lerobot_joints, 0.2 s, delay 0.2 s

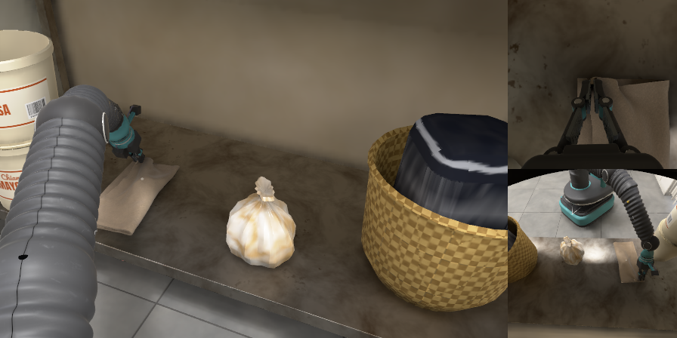R joints -77 77 44 -25 32 43, 303 848 181, 33 43 -84, 80 -60 0, 3. Torso joints 20. Camera 156 -227 870, 36 74 -57, 91 -41 5
{"j1.pos": -77.4, "j2.pos": 76.7, "j3.pos": 43.8, "j4.pos": -25.3, "j5.pos": 31.5, "j6.pos": 43.0, "grip.pos": 3, "t1.pos": 20.0}

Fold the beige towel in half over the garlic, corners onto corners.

{"j1.pos": -77.5, "j2.pos": 70.8, "j3.pos": 50.1, "j4.pos": -25.4, "j5.pos": 31.1, "j6.pos": 43.4, "grip.pos": 25, "t1.pos": 20.1}
